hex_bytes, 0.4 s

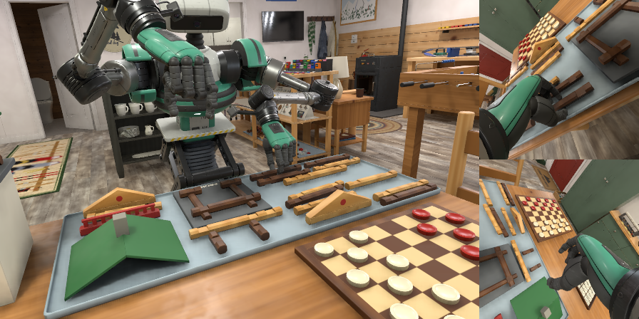R -88 84 528, 0 100 0, 85 0 -52, 42, tips 15 8 125, 15 86 126, 6 44 74, -10 40 66, -22 39 59. L 85 319 831, 0 100 0, -40 0 92, 12, tips 15 -28 124, 16 -66 125, 6 -44 74, -10 -40 66, -21 -39 59. Base. Camera 340, -2 32 95, 100 6 0

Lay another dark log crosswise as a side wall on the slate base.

800800800800800800904800800800800800800800800800800800800800800800800800800800800800F158027CF80180283B801800800800800800800800800800800800800
